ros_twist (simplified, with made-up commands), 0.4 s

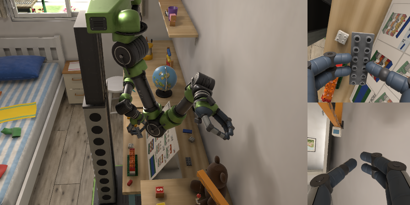R 384 -636 678, 41 -86 -30, 85 48 -20, 6, tips 0 -12 146, 12 11 147, -12 11 147. L 114 -32 129, 4 1 -100, 97 22 4, 21, tips 0 19 128, 12 -19 130, -12 -19 130. Base. Camera 73 -1266 1305, 9 79 -61, 100 -9 2

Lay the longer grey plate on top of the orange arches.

right_twist: {linear: {x: 0.001, y: -0.002, z: -0.001}, angular: {x: 0.00, y: 0.00, z: 0.00}}
right_gripper: {position: 0.006}
right_thumb: {thumb_x: 0.000, thumb_y: 0.000, thumb_z: 0.000}
right_index: {index_x: 0.000, index_y: 0.000, index_z: 0.000}
right_middle: {middle_x: 0.000, middle_y: 0.000, middle_z: 0.000}
left_twist: {linear: {x: -0.078, y: -0.198, z: -0.070}, angular: {x: -0.01, y: 0.00, z: -0.43}}
left_gripper: {position: 0.006}
left_thumb: {thumb_x: 0.000, thumb_y: 0.000, thumb_z: 0.000}
left_index: {index_x: 0.000, index_y: 0.000, index_z: 0.000}
left_middle: {middle_x: 0.000, middle_y: 0.000, middle_z: 0.000}
cmd_vel: {linear: {x: 0.000, y: 0.000}, angular: {z: 0.000}}
